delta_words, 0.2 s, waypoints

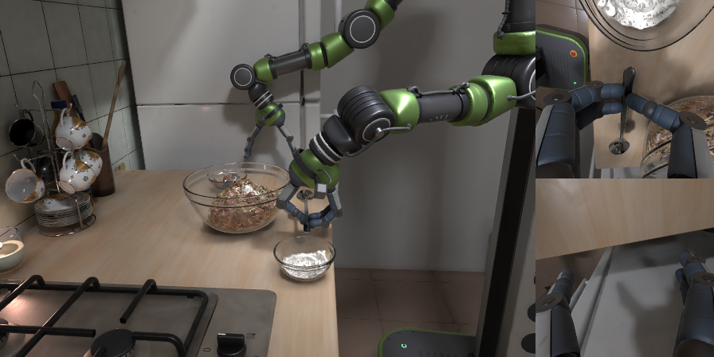R -2 339 1192, 0 100 0, -98 0 21, 126, tips 0 -75 146, 12 74 147, -12 74 147. L 63 344 712, -10 98 16, -99 -11 5, 1, tips 0 10 129, 12 -9 131, -12 -9 131. Camera 384, -1 33 94, 100 4 0

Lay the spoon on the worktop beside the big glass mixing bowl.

R right 0 L left 3 down 18 tipaway 0 close 1t500496498i500503498m500503498
